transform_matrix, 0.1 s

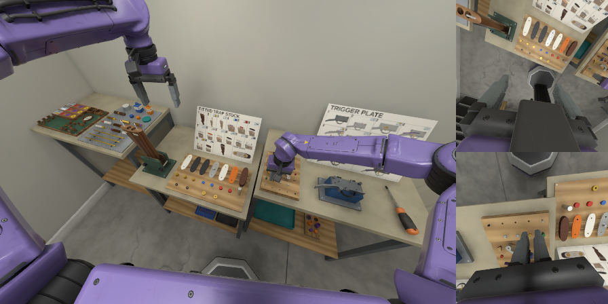R 491 -162 942, 0 0 -100, 13 99 0, 14. L 545 263 1257, 0 0 -100, 0 -100 0, 94. Base. Camera 127 8 1528, 64 6 -77, 9 -100 0
right matrix: -0.991 0.132 -0.001 0.491 0.132 0.991 -0.003 -0.162 0.000 -0.003 -1.000 0.942; gripper: 0.014
left matrix: 1.000 0.000 0.001 0.545 0.000 -1.000 0.000 0.263 0.001 0.000 -1.000 1.257; gripper: 0.094
base: 0.000 0.000 0.000

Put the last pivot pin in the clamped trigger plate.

right matrix: -0.998 0.055 -0.001 0.491 0.055 0.998 -0.003 -0.135 0.001 -0.003 -1.000 0.924
